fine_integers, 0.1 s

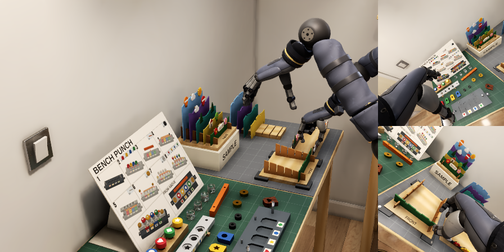R 391 16 109, 6 1 -100, 99 10 6, 23, tips 15 20 125, 15 72 126, 6 43 74, -10 40 66, -21 39 60. L 404 459 431, 0 0 -100, -100 0 0, 96, tips 15 12 123, 21 -106 124, 4 -106 125, -13 -107 122, -28 -104 102. Base. Camera 50 1599 929, 42 -80 -43, -89 -45 -4
39071,1614,10950,20881,23025,748,2262,1485,1983,12460,1475,7162,12581,632,4328,7418,-1016,4005,6605,-2116,3936,5965,40389,45892,43148,22205,-22208,8,9600,1502,1199,12308,2111,-10567,12423,396,-10620,12530,-1256,-10690,12154,-2815,-10438,10222,0,0,0

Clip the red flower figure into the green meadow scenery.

39004,-1707,10838,21243,22818,474,1094,1485,2883,12460,1473,6388,12569,599,4349,7482,-1024,4001,6653,-2076,3941,5958,40392,45898,43152,22211,-22214,2,9600,1502,1196,12309,2111,-10564,12424,396,-10618,12530,-1257,-10691,12154,-2815,-10437,10222,2,0,-1
